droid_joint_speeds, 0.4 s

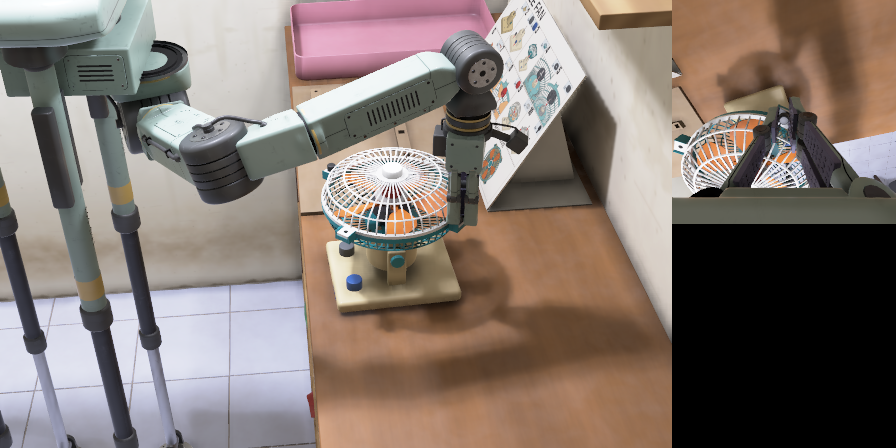R joints 69 106 -77 85 -74 104 30, 718 -221 186, 0 0 -100, -18 -98 0, 12. Torso joints 609. Base. Camera 578 -1473 1084, -3 81 -59, 100 2 -3

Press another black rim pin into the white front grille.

[0.00, 0.00, 0.00, 0.00, 0.00, 0.00, 0.00, 0.78, 0.001, 0.000, 0.000, 0.000]
